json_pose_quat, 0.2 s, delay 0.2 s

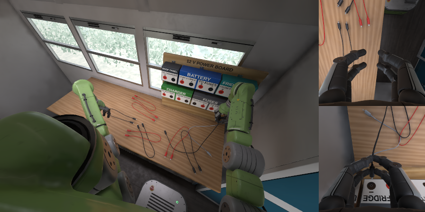R 622 -171 217, 3 0 -100, -4 100 0, 0, tips 18 -2 147, 18 7 148, -18 11 145, -18 -11 145. L 325 526 223, 0 0 -100, -100 -2 0, 26, tips 18 21 147, 18 -21 147, -18 -21 147, -18 21 147. Base. Camera 104 32 817, 59 26 -76, 40 -92 0
{"right": {"position": [0.622, -0.171, 0.217], "rotation": [0.015, -0.019, 1.000, 0.000], "gripper": 0.000, "thumb": [0.018, -0.002, 0.147], "index": [0.018, 0.007, 0.148], "middle": [-0.018, 0.011, 0.145], "ring": [-0.018, -0.011, 0.145]}, "left": {"position": [0.325, 0.526, 0.223], "rotation": [0.001, -0.715, 0.699, 0.000], "gripper": 0.026, "thumb": [0.018, 0.021, 0.147], "index": [0.018, -0.021, 0.147], "middle": [-0.018, -0.021, 0.147], "ring": [-0.018, 0.021, 0.147]}, "base": [0.000, 0.000, 0.000]}

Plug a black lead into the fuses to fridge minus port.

{"right": {"position": [0.645, -0.172, 0.213], "rotation": [0.019, -0.020, 1.000, 0.001], "thumb": [0.018, 0.039, 0.112], "index": [0.018, -0.046, 0.092], "middle": [-0.018, -0.040, 0.099], "ring": [-0.018, 0.041, 0.099]}, "left": {"position": [0.325, 0.526, 0.222]}}
